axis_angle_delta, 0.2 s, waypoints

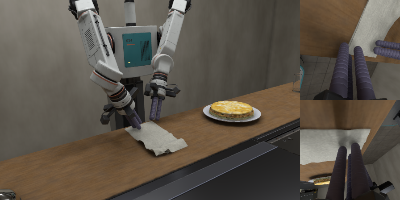R 639 -289 21, -17 47 -87, -66 -70 -25, 12. L 613 -199 20, 37 -44 -82, 53 -63 57, 14. Camera 1353 -635 360, -83 47 -29, 51 86 -5

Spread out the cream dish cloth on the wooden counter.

right position: 0.0 0.0 -0.1; gripper: 1.2
left position: 0.3 -0.5 0.1; rotation: -0.30 0.29 0.91 0.1
